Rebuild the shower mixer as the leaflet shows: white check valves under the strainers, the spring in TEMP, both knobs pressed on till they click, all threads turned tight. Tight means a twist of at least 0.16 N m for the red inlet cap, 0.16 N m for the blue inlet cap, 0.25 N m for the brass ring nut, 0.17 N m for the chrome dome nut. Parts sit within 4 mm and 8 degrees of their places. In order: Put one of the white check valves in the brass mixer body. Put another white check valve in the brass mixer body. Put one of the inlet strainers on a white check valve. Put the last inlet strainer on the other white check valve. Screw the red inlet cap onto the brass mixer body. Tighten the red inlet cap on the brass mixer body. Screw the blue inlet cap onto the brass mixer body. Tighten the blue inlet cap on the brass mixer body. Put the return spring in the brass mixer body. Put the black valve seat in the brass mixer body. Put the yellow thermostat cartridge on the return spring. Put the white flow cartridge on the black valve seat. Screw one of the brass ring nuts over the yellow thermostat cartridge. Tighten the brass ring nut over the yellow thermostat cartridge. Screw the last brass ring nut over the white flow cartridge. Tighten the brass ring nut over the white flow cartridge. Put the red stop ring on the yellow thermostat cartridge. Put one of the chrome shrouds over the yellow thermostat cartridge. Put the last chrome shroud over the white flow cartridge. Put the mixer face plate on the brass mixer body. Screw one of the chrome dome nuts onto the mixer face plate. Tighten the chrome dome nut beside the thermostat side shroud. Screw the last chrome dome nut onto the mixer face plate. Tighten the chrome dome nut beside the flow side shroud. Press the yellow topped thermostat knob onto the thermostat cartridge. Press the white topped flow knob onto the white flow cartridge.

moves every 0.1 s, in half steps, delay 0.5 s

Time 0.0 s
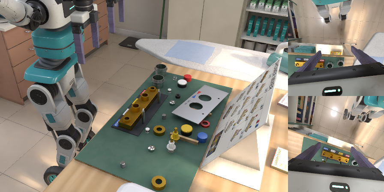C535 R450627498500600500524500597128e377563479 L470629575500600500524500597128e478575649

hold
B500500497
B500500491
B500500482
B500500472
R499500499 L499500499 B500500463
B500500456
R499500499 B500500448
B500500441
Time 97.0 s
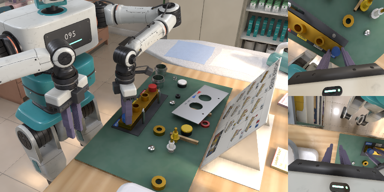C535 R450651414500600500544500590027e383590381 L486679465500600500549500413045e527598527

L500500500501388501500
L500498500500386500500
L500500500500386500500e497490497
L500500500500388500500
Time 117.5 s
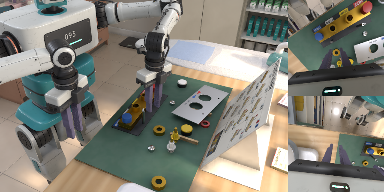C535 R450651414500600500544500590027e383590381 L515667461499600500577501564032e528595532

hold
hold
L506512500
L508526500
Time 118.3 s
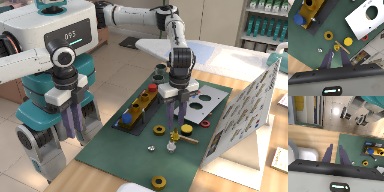C535 R450651414500600500544500590027e383590381 L530670446500600500591500541032e524600521

L500514500
hold
hold
L500500500500502500468
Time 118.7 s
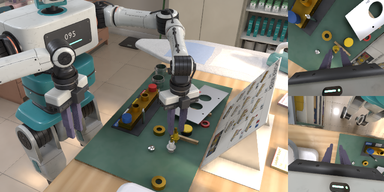C535 R450651414500600500544500590027e383590381 L531680446500600500591500541032e524605520

hold
hold
hold
hold
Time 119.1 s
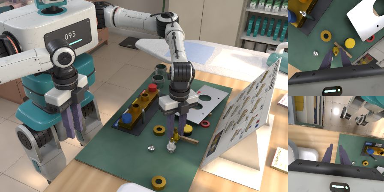C535 R450651414500600500544500590027e383590381 L531682445500600500591500541032e525606520

hold
hold
hold
L500482503e500480500
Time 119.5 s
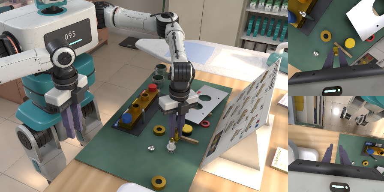C535 R450651414500600500544500590027e383590381 L531682445500600500591501541019e525606520

L496462510501496499500e502470510
L480450541500484500500
L461452577500472500500
L451458601500464500500
L445468609501462501500
L444476611502464504500e510476597
L444482611502464504500
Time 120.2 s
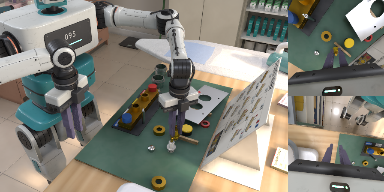C535 R449651414500600500544500590027e383590381 L530677447501600500590500543018e526601524

L444486614503464503500
L444492614503464503500
L450498598501462501500
L461502577501466501500
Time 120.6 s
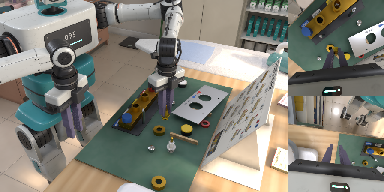C535 R450651414500600500544500590027e383590381 L519669469502600499576499565018e530595547

L477502544503480503500
L492502515503492503500
hold
hold
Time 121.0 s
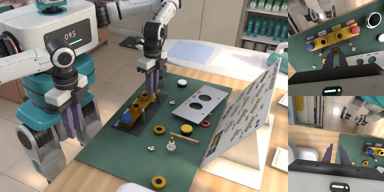C535 R450651414500600500544500590027e383590381 L507666493501600499555500583018e528595568

L500506500
L500516500
L500524500
L500528500
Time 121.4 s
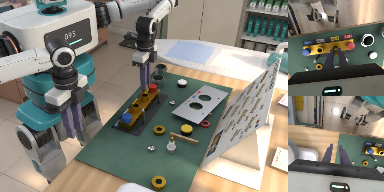C535 R450651414500600500544500590027e383590381 L503667501500600500544500590018e528595572

L500524500499500499500
L500516500e500500503
hold
L500502500
